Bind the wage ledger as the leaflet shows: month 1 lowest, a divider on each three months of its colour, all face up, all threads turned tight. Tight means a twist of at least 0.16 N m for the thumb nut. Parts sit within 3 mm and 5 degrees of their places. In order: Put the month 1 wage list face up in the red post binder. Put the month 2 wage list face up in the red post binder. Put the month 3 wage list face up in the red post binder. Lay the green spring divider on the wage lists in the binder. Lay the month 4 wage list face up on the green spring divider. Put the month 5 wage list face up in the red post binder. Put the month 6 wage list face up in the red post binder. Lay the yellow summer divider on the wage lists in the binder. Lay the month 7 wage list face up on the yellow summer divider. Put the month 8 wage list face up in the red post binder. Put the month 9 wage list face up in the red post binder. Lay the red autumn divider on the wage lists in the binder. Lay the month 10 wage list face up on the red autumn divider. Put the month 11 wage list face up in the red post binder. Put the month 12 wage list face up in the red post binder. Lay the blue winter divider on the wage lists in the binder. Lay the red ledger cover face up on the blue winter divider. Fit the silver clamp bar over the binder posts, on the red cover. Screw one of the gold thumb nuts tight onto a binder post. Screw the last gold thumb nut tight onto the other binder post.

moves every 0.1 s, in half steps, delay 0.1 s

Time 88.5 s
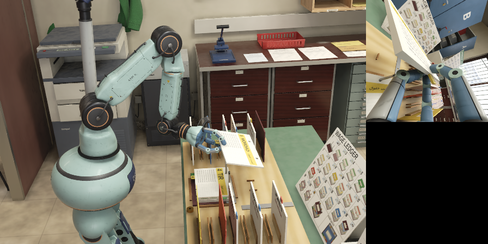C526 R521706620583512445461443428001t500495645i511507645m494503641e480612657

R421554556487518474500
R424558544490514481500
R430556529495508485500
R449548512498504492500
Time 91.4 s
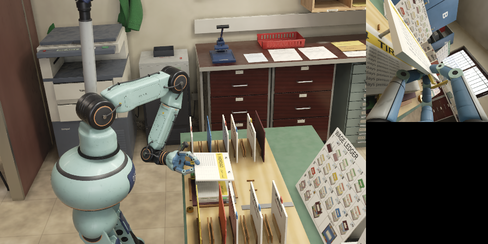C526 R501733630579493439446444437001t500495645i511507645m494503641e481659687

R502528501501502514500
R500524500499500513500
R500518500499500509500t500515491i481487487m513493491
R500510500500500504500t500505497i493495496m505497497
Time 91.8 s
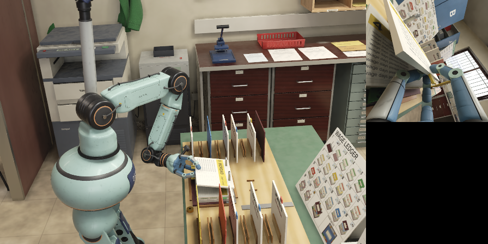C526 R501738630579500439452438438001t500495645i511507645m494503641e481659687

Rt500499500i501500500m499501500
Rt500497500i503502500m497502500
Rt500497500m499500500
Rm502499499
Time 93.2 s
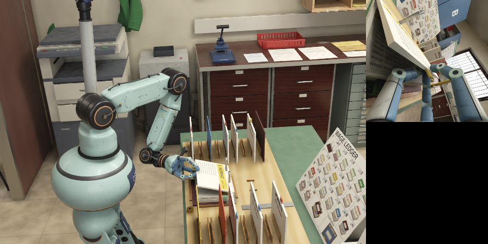C526 R497739630579501439452438438007t500488645i513508646m492503642e478661690

R463504499t500490501m492506503
R461504500t500492500i504502501m494504502
R459490499t500496500m496502501
R463470499t500498500
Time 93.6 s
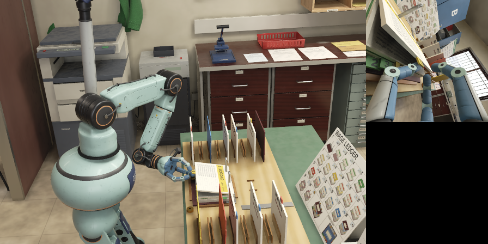C526 R489740629579501439453438438025t500476646i517510646m484509646e472664697

R488442509504500505500t500500501
R517422522509498508500t500503501
R548426537515496514500t500504500
R568438546521492519500
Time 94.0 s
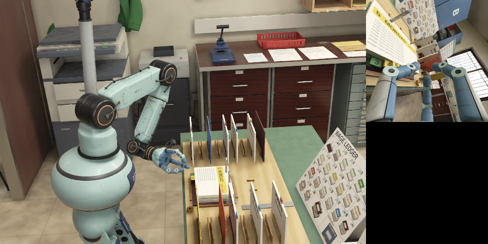C526 R489727633580507440456439434026t500477647i517510646m483510646e469641696

R575450550524488523500
R574460548524486523500t500501500
R573464545526486522500
R569466540526484522500
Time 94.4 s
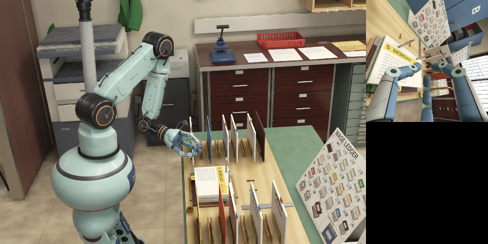C526 R505718644581531450472446421024t500479647i517510646m483510646e465609679

R564468537525482521500
R563470535525480521500
R561472534524480523500
R557476533524480523500
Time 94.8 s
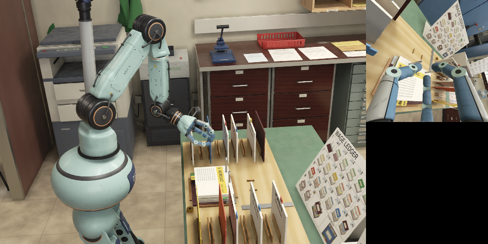C526 R519712652579552468491458410024t500479647i517510646m483510646e459592660

R556478535524480523500
R556480535524480523500
R553482536524480523500
R552484537524480523500
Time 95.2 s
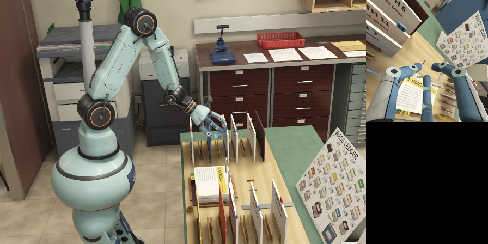C526 R530708661572568489510474404024t500479647i517510646m483510646e454585649

R552486537524480523500
R551486539521480524500
R551488539523482525500
R550490538523482525500
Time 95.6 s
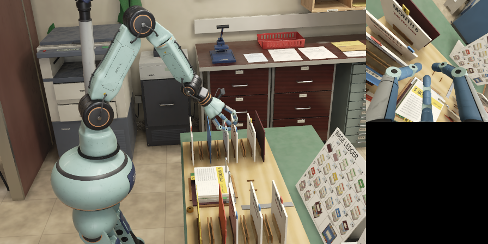C526 R542705671557581513529496404024t500479647i517510646m483510646e456586645

R547490539521480524500
R548488542521480524500
R549490540523482525500
R547494539523480525500
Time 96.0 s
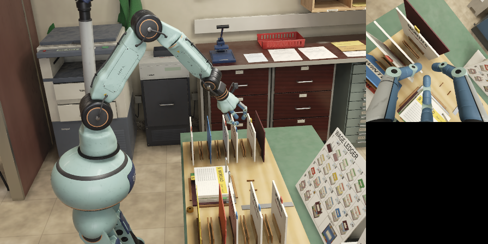C526 R551703679541586531540513409024t500479647i517510646m483510646e465591643

R545496538521480524500
R543500537520480525500
R542506536520480525500
R540514535518480524500
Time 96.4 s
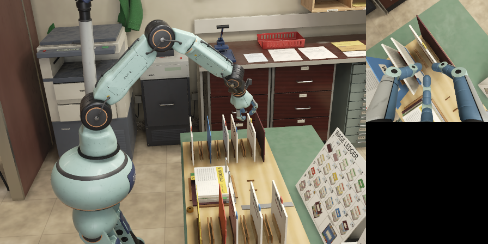C526 R559702687518586547548534419024t500479647i517510646m483510646e478604643

R534534529517482522500
R524552523513486517500
R511552513
R502542504
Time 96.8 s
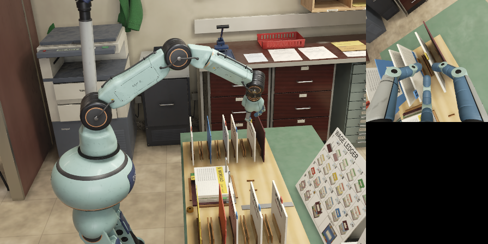C526 R566711693499582557551549429024t500479647i517510646m483510646e489621644

R498522499
hold
R500500500
hold
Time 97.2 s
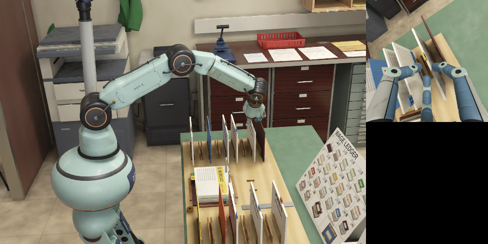C526 R565714693500582557551549429024t500479647i517510646m483510646e490622644

R500502500
R501514503
R501528503t500501500
R501534503t500505498i494497498m505497498
R502534501t500501500i500499500m500501500
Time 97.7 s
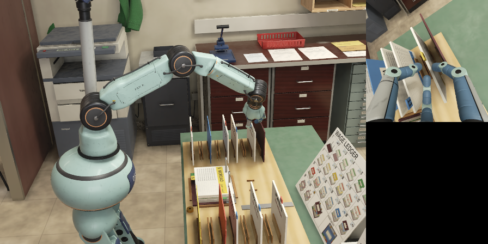C526 R565718694500582557551549430024t500480647i517510646m483510646e491625644

R500528500t500506498i492496497m507496497
R498526499t500498501i502501501m498501501
R500516500t500504498i495497498m505497498
Rt500498501i504502502m497502502
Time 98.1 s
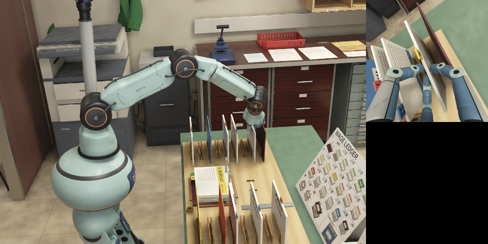C526 R565724694500582557551549430015t500483646i513507645m486508645e492628644

Ri505504503
Rt500502502i504504503m501500502
Rt500503501i503503502
Rt500505500m504498500
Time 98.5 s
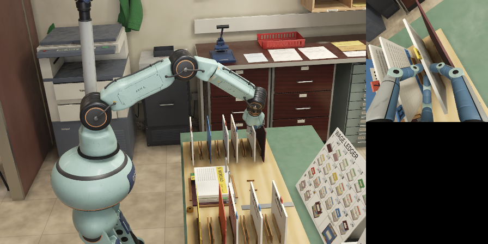C526 R565724694500582557551549429015t500485647i514507646m486508647e492628645

Rt500506500i501502500m504497500
Rt500505500m504497500
Rt500505500m504497500
Rt500500499m505497500
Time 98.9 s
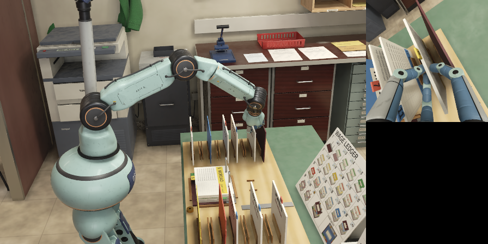C526 R565724694500582557551549429008t500490647i513507646m490505647e492628645

R502500501501500503500t500499500m505497500
Rm505497500
Rt500506498i495498498m506497496
Rt500515492i484491491m516491487
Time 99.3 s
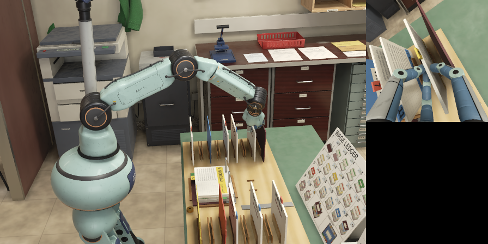C526 R565724694500582557551550429004t500491646i513507646m494503647e492628644

Rt500522487i475486483m525487478
Rt500522486i474485481m526486477
Rt500516491i481489487m520489485
hold
Rt500514492i483490489m518490487
Rm518490486
R500498500t500517490i480488486m521488484
R500482500t500519488i477487484m523487481
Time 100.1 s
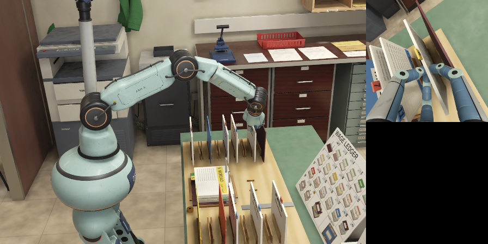C526 R565724694500582557551550429001t500493646i511507645m495503646e492628644

R501458498t500517489i479488485m522488482
R500434496t500514491i483489488m518490486
R499418490i483489489
R500408477t500516490i480488486m521488484
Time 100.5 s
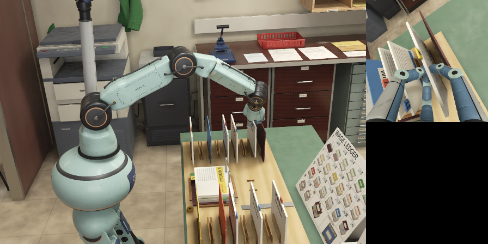C526 R566711693500582557550550429001t500493645i511507645m495503645e489621643

R501402463t500518488i477486484m523487481
R500402456t500520486i475485481m526486478
R500402456
R500404456t500520487
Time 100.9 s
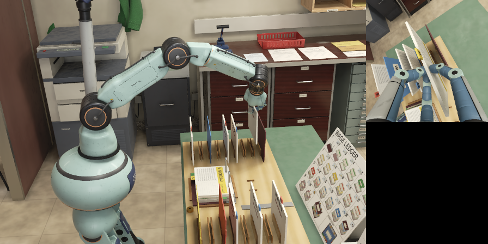C526 R566693685500582557550550429001t500494645i511507645m495503645e484611639

R499406458498500499500
R495420465492502491500
R492438474482506480500
R488458484477508475500
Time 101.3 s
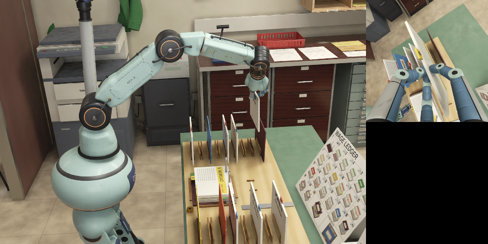C526 R565673676507585552552541425001t500494645i511507645m495503645e476601636

R485474489476508474500
R485486489477508473500
R484492488478508471500
R481498489479508472500
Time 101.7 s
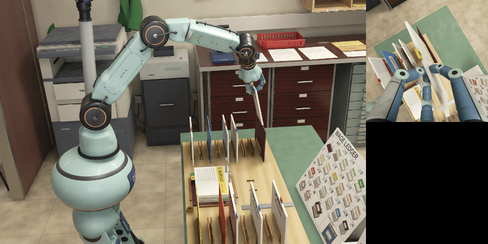C526 R563670674525589538553519418001t500494645i511507645m495503645e463589638

R479502488480508470500
R479510485481506468500
R476514481484504468500
R472520477485502466500
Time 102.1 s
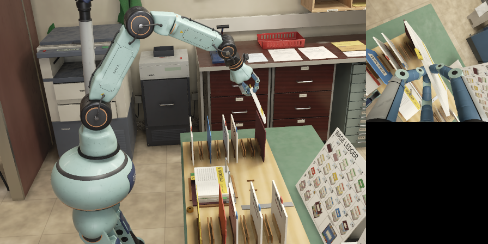C526 R559672670550584523551493414001t500494645i511507645m495503645e451582638

R469526473488500465500
R468532472490500466500
R466538466491498464500
R466540464492496463500
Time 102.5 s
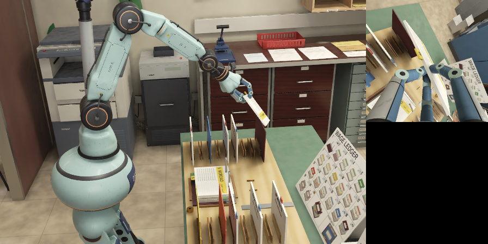C526 R553677664568572517547476415001t500494645i511507645m495503645e444578637

R465540457493494464500
R464542451495492465500
R461544447497488466500
R459544444498484468500
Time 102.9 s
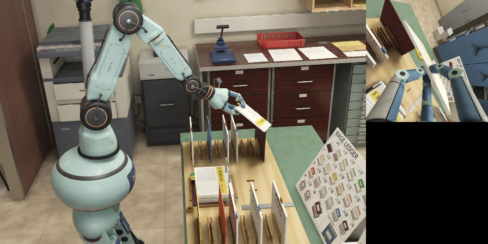C526 R544687653584550520544459420001t500494645i511507645m495502645e449580635

R456544440499480469500
R456544437502478469500
R452544435504478470500
R448544435504478470500
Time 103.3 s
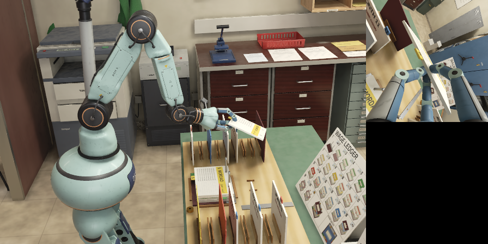C526 R536695642589533532546451426001t500494645i511507645m495502645e465591622

R443548435504476470500
R439552437505478471500
R434554438508478470500
R428556444508480470500
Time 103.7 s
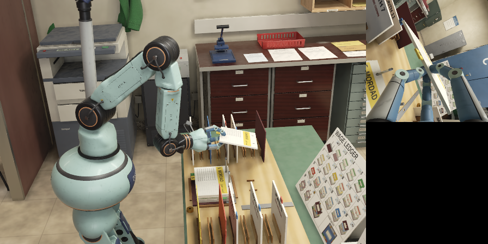C526 R523705629587513548546444431001t500494645i511507645m495502645e477613594

R425560450506482474500
R431560464503488479500
R437558477502492485500
R453548489
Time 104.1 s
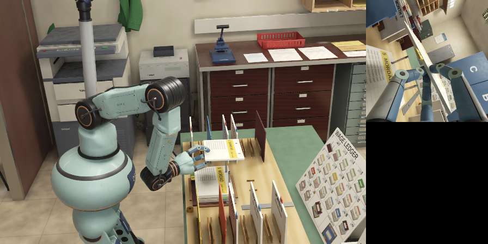C526 R507716620582496557544440433001t500494645i511507645m495502645e475638571

R470534496
R486518501m526486478
hold
hold
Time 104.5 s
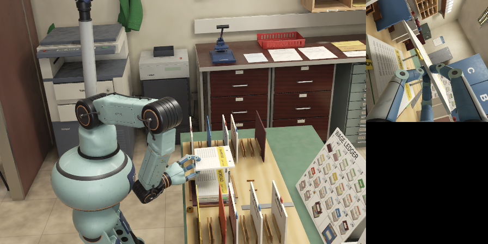C526 R501722620581494558543439434001t500494645i511507645m495502645e473644567

hold
R499506502503500502500
R499514502509500508500
R499518502513498510500
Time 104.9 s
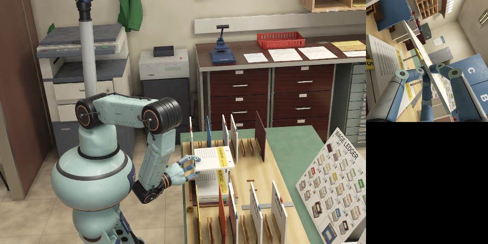C526 R501723620581495558544441433001t500494645i511507645m495502645e473645566

R496520502513498510500
R496520502511500509500
R497518501508500507500
R499516502504500505500
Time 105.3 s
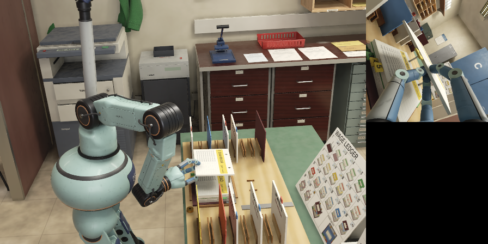C526 R500728620581496558549451428001t500494645i511507645m495502645e474649566

R500516500
R500516500
R500514500
R500508500
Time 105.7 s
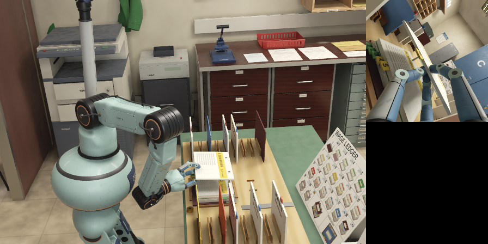C526 R500731620581496558550452428001t500494645i511507645m495502645e474653565

hold
R500500500
hold
R500502500
R500508500501500503500
R500516500500500507500
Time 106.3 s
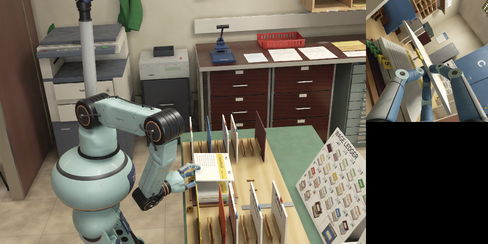C526 R500733620581497558550452428001t500494645i511507645m495502645e474653565

R502522501500500512500
R503526499501500514500
R503524499500500512500
R501516498499500509500t500515491i480488487m520489485
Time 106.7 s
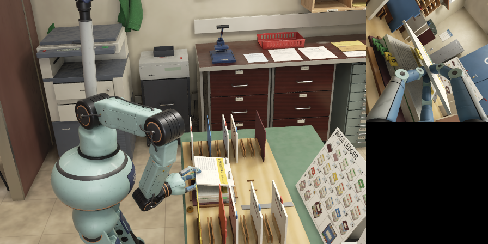C526 R501738620581504558554457428001t500494645i511507645m495502645e475654566

R500508500t500505497i493496496m507496495
Rt500499500i501500500m499500500
Rt500497500i503501500m497502500
Rt500496500i503502500m496502500
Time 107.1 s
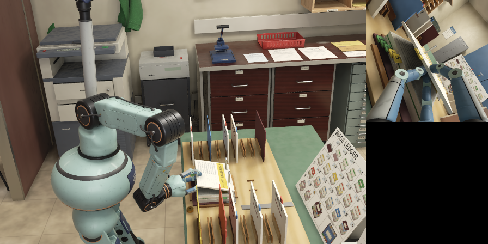C526 R501739620581506558555458428004t500492646i513508646m493503646e475654566

hold
Rt500498500
Ri498499500m499501500
Ri496498500m500501500
hold
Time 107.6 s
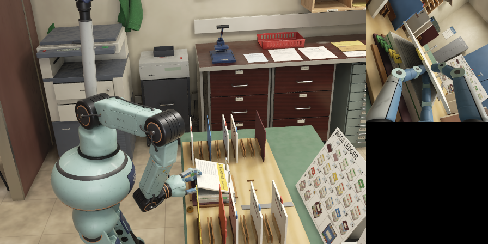C526 R501739620581506558555458428010t500489645i514509646m489504646e475654566

Rm500501500
Ri499499499
Rt500500499i499499499m501502500
R498500499t500496499i501500499m496505500
R487500499t500493500i503501500m495506500
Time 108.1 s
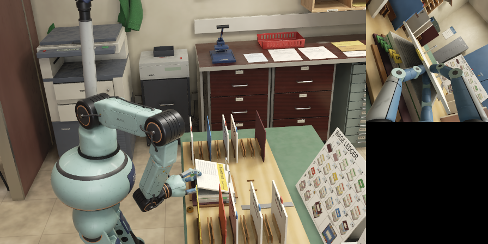C526 R501739620581506558555458428010t500488645i512508646m489505646e475654566

R474502501t500490501i506503500m492507500
R468504500t500494502i505503501m493506501
R463504499m495505501
R462488501
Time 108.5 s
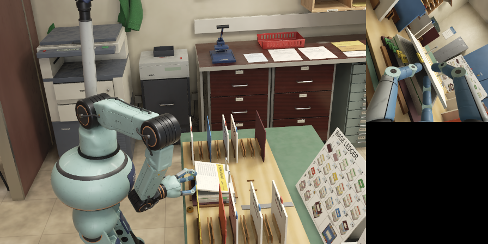C526 R494740620581506558555458428027t500479646i517510646m479512647e470657561

R468464500
R490434489496500507500m501500500
R513414478490500513500m503497500
R534416466484502519500
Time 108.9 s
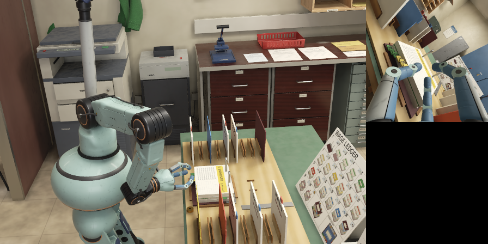C526 R492725617581515557557458429027t500479647i517510646m480512647e464639560

R545428459480506526500
R549438455477508528500
R544450456478510526500m501499500
R539458458478512526500
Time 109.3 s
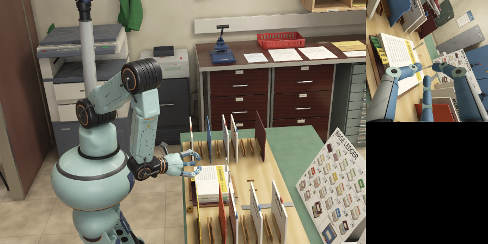C526 R501715608579537549561459433025t500479647i517510646m482511647e458605578

R533462459478514526500
R527468462476516525500
R519474463476516525500
R510478462477518524500
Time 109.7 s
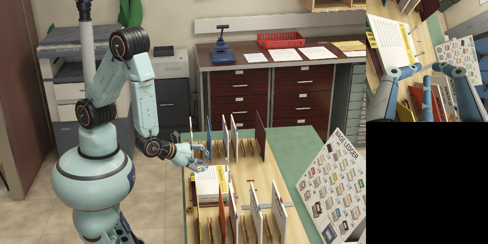C526 R507708598573561530562459433025t500479647i518511646m482510647e448587596

R506482462477520524500
R502486462477520524500
R500488461477520524500
R497488461477520524500
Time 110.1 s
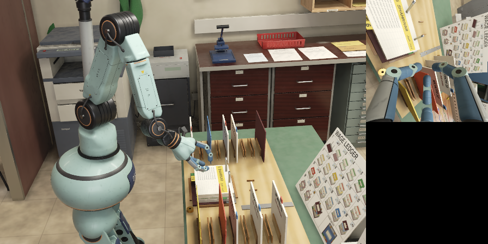C526 R507706590565575511559458431025t500479647i518511646m482510647e441579608

R494490462477520524500
R493490461477520524500
R492490458476520525500
R491490460476520525500
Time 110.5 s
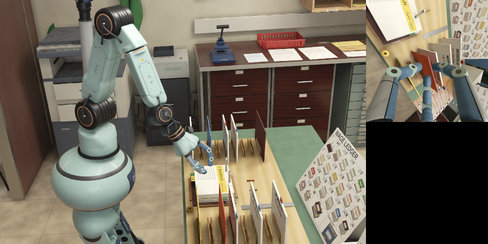C526 R505704580551585488557456430025t500479647i518511646m482510647e436576615

R490492462477520524500
R490494462477520524500
R490494462477520524500
R487496462477520524500
